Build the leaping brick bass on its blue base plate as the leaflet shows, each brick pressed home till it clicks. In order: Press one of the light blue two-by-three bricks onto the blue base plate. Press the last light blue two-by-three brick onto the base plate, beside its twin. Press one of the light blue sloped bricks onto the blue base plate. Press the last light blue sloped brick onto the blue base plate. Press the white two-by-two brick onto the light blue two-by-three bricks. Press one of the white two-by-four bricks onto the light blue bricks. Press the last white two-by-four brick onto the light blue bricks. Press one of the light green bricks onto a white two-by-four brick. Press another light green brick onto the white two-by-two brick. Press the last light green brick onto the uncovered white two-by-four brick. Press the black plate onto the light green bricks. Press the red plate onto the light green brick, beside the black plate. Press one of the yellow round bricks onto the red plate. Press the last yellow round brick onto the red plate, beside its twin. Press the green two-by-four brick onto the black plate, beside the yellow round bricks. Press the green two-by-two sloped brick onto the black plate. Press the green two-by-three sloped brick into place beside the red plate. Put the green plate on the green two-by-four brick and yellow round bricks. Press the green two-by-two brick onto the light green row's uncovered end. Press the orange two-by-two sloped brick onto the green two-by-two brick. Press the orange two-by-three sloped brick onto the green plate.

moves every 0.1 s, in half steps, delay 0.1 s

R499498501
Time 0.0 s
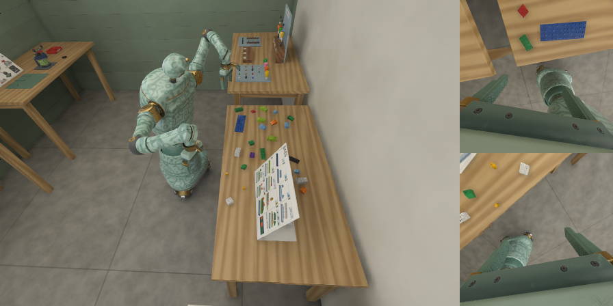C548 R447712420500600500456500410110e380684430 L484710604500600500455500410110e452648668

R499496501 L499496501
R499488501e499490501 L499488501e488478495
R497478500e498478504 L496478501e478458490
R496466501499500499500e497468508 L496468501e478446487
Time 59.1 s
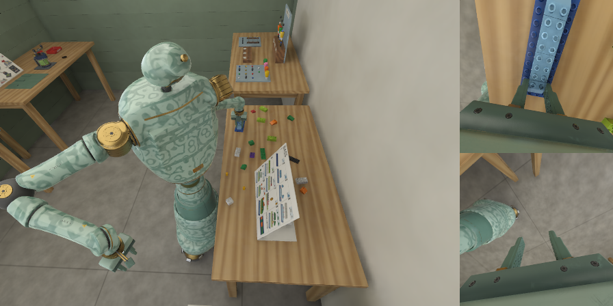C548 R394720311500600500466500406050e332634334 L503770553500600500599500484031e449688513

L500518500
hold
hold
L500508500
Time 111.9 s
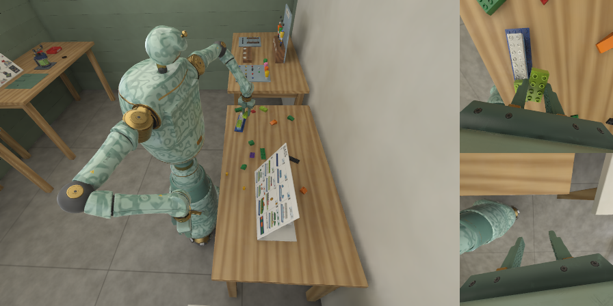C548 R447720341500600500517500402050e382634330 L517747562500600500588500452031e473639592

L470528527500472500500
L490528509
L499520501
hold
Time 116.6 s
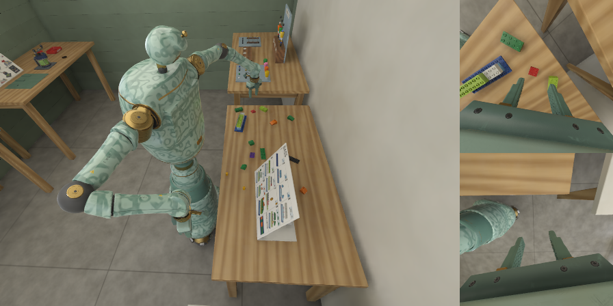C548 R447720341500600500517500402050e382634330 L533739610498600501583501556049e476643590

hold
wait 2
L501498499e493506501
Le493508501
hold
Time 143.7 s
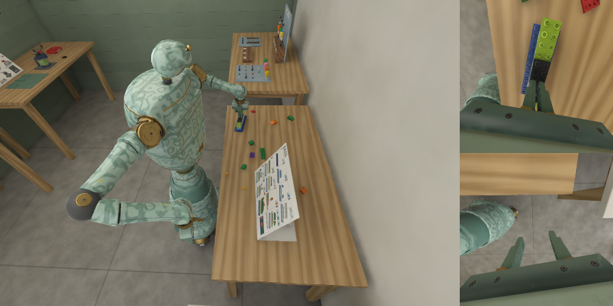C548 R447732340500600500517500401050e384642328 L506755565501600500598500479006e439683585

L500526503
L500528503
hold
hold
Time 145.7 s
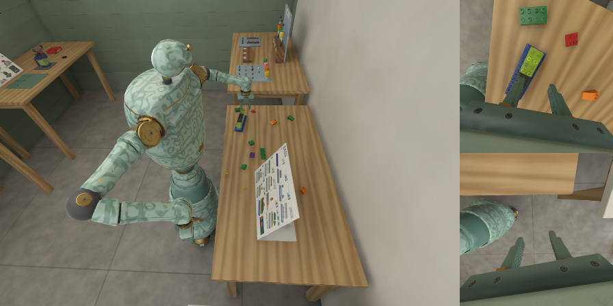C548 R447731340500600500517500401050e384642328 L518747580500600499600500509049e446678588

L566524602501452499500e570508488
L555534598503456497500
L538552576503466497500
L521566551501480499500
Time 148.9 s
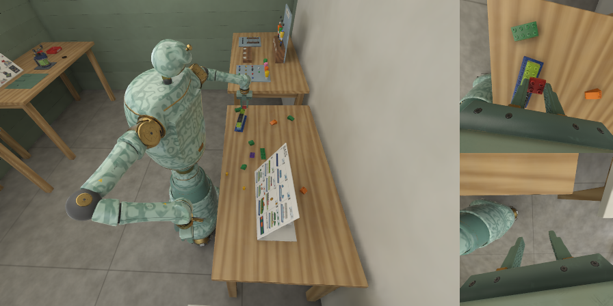C548 R447732340500600500517500401050e384642328 L513747584501600500599499486031e443678588

L485532492
L495522497
L500510500
hold
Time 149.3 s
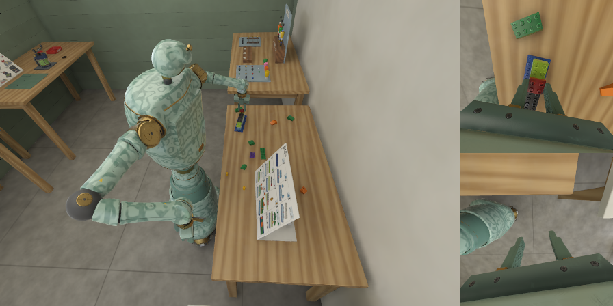C548 R447731340500600500517500401050e384642328 L510753582500600500598500479031e439681586

hold
hold
L500504497
L499508496
L499508496
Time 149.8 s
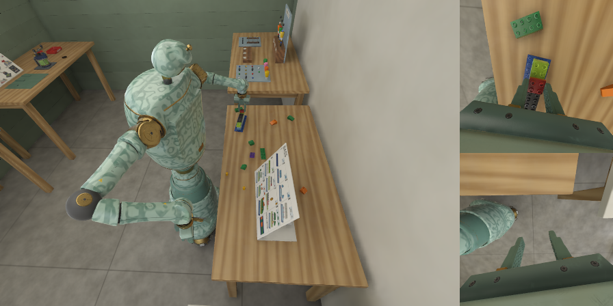C548 R447731340500600500517500401050e384642328 L510754582500600500598500479031e440681586

L497508497
L499508499
L499506499
L500508500
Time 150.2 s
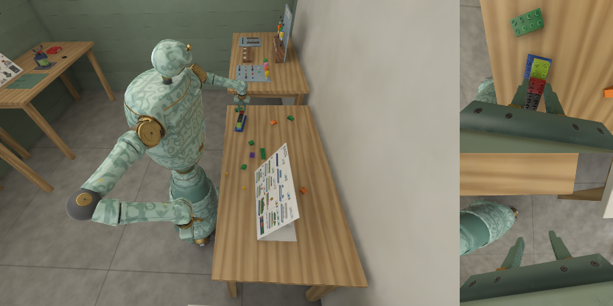C548 R447731340500600500517500401050e384642328 L510756582500600500598500479031e440682586

L500512500
L500514500
L500516500
L500512500
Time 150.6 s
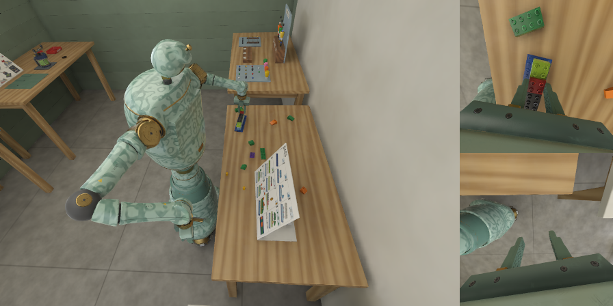C548 R447732340500600500517500401050e384642328 L510757581500600500598500479031e440683585

hold
L500506500
L500502500
L500500500
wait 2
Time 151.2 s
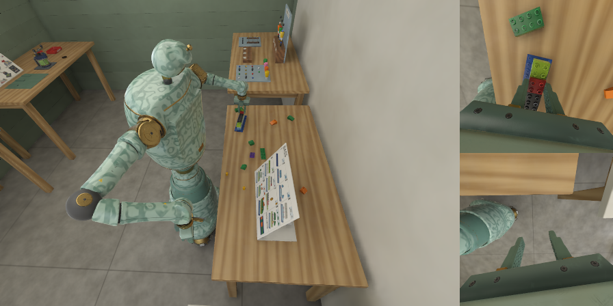C548 R447732340500600500517500401050e384642328 L510757581500600500598500479031e440683585

L500500500500502500514
hold
hold
hold
L500490500500500500488
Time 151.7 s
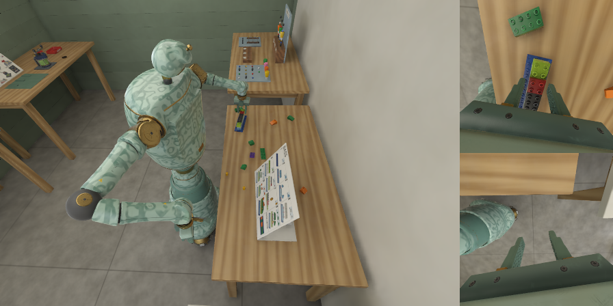C548 R447731340500600500517500401050e384642328 L510757581500600500598500478045e440683585

L499472499
L504460480500506500500
L511458450500516500500e516486509
L521468415500528500500e534490508
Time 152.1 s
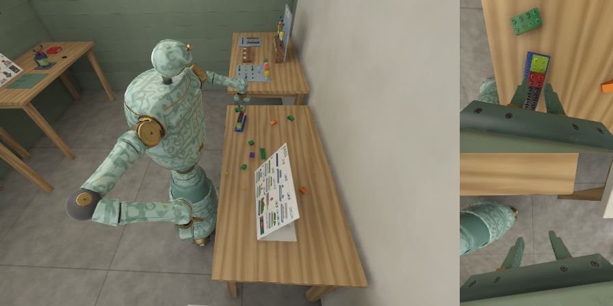C548 R447731340500600500517500401050e384642328 L510751579500600500597500476033e440680587

L523482388499536501500e553492506
L522494371499540501500e569494503
L516500365500542500500e577504493
L511504365500542500500e578518482
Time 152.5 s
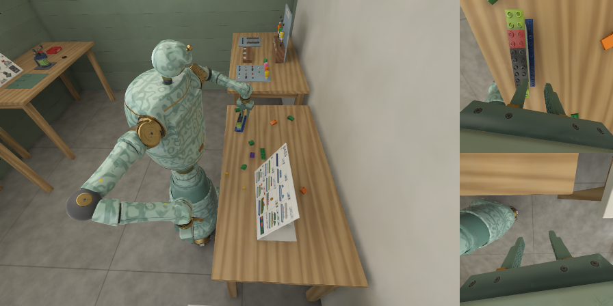C548 R447732340500600500517500401050e384642328 L515748555500600500588500452033e450679588

L506504366499542501500e571538466
L502506364497542500500e562558450
L498506362497540500500e556572434
L495506362497540500500e554576422
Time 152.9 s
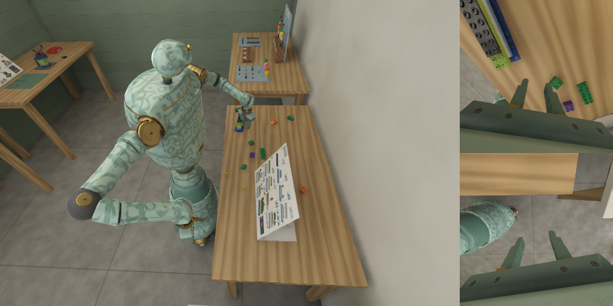C548 R448731340500600500517500401050e384642328 L516749531500600501572501431033e464686581

L494504364499540499500e550572412
L492506365499542499500e548566404
L491506363500542500500e547558396
L489506365499540501500e543548392
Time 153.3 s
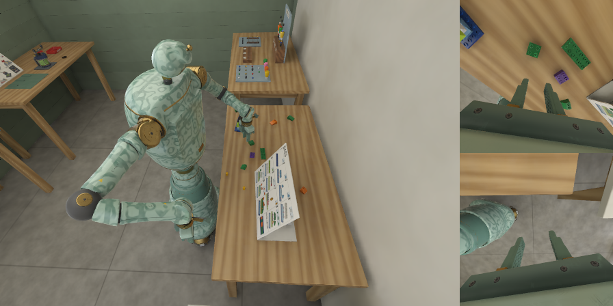C548 R447731340500600500517500401050e384642328 L515750499500600500545500411033e475701563

L488506366499540501500e538540389
L488508366497542500500e529532386
L487508365499544499500e525524381
L487510365499544499500e520516381
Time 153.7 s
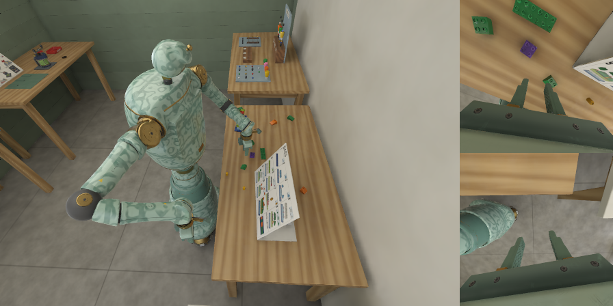C548 R447732340500600500517500401050e384642328 L513751474500600500520500402033e483709540

L486512367499546501500e516508379
L488516366499548501500
L491520366497548500500
L490526375497546500500
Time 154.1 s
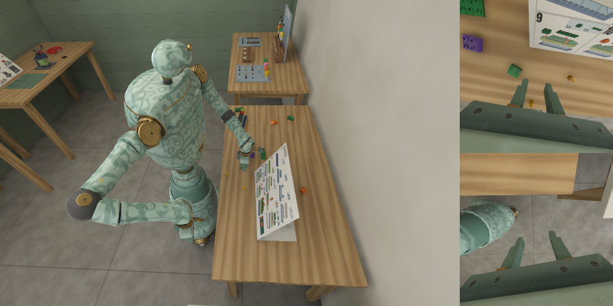C548 R447732340500600500517500401050e384642328 L510754443500600501482501402033e487711514

L492534389497544500500
L496540420497534500500
L500540457497518500500
L499530487
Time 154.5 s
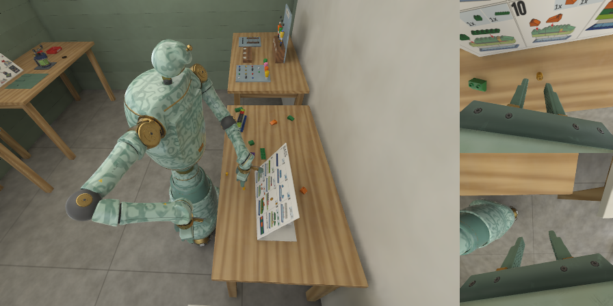C548 R447732340500600500517500401050e384642328 L508760424500600501457501410033e487706493

L500516500
hold
hold
hold
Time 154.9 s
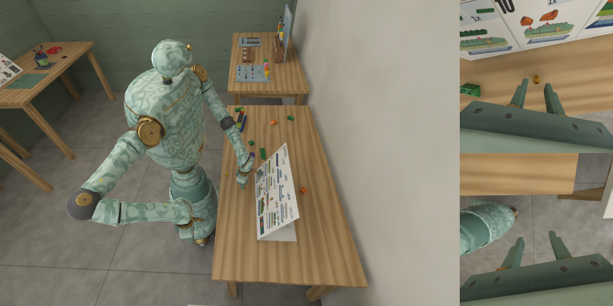C548 R447732340500600500517500401050e384642328 L508764422500600500455500411033e487706491

L501506499499500499500
L503514497
L501524499
L501530499
L500526500
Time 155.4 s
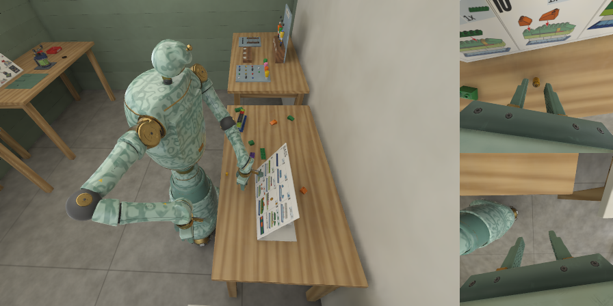C548 R447732340500600500517500401050e384642328 L509767422500600500455500411033e486706491

L500516500499500499467
L499508501
hold
hold
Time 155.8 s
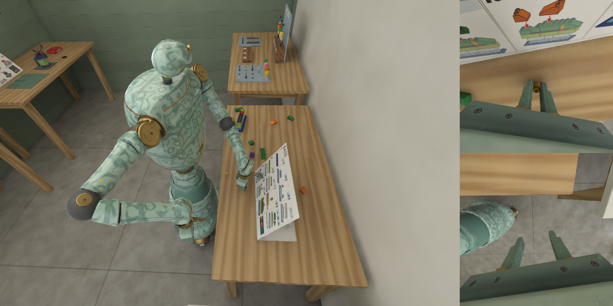C548 R447731340500600500517500401050e384642328 L509771421501600499455500411015e486706490

L500500503
L500486503
L500464506
L500434521500498500500
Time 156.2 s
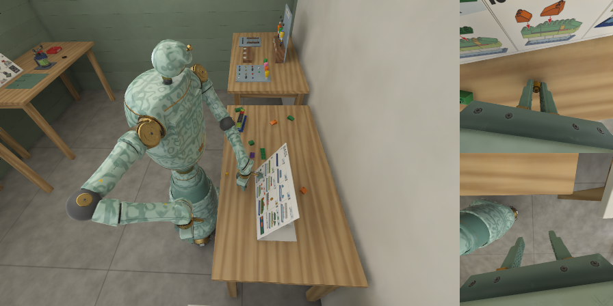C548 R447732340500600500517500401050e384642328 L509769422501600499455500411015e486706491

L500414545
L501414577501496501500e517510570
L501426603
L502440619503496503500
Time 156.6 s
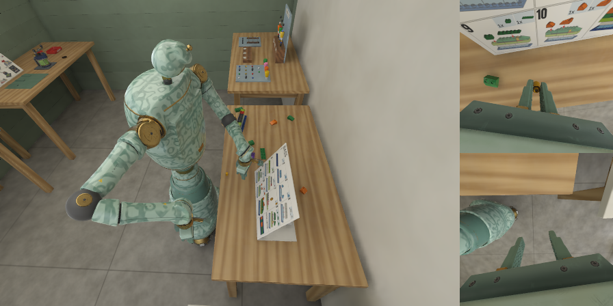C548 R447732340500600500517500401050e384642328 L509755430501600498457499410015e488708501

L501452625503494503500
L502464629503494500500
L502472632503494500500e503482623
L502480632503494503500e489480623
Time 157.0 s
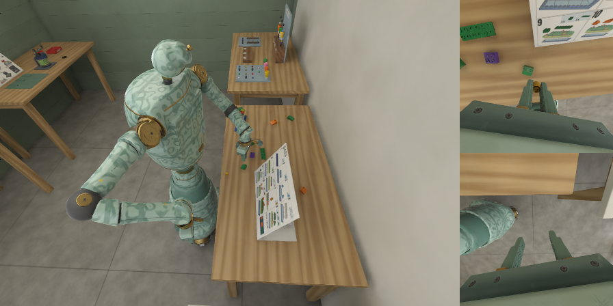C548 R447732340500600500517500401050e384642328 L510744458501600499460499408015e491708524

L505486632503494503500e477474622
L506494634501494501500e465470620
L505498635501494501500e452466618
L505502635503492500500
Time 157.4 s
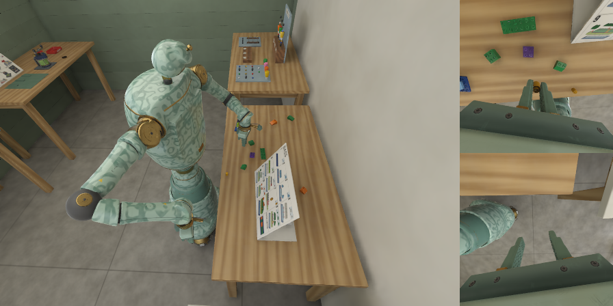C548 R447732340500600500517500401050e384642328 L511741485500600499465499407015e487703549

L505504632501492499500
L507506631501494499500e436440600
L505508629501494499500e435434590
L504508628503494500500e440426580
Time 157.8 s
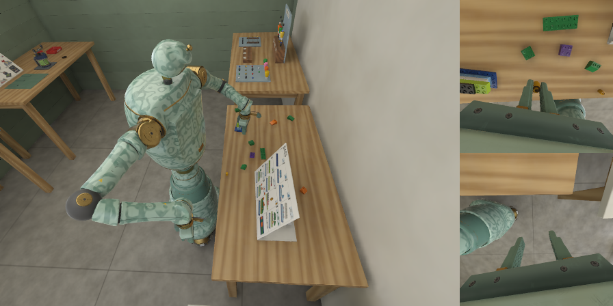C548 R447731340500600500517500401050e384642328 L512742513500600499470499405015e475692572

L503506623503494500500e444422569
L502504619e444426555
L500504615501496499500e438448539
L500502620501494499500e428474524
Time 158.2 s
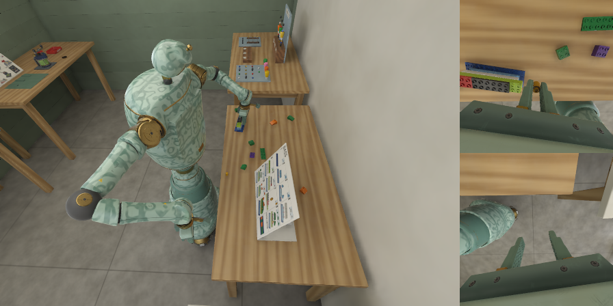C548 R447731340500600500517500401050e384642328 L513744535500600499473499404015e463677586

L497502629501494499500e421496511
L494502634503494500500e425506503
L492504630503494500500e439512495
L492512611
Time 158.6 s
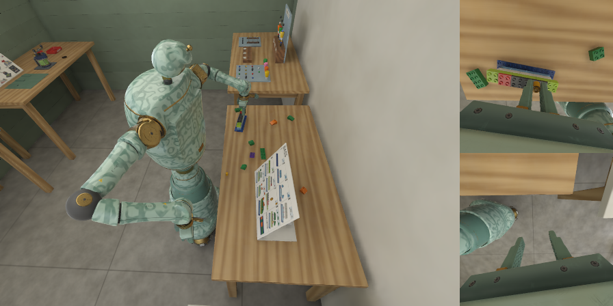C548 R447731340500600500517500401050e384642328 L512744565500600499477499403015e447674590

L492522585503496500500
L494532548
L498532518
L499522501
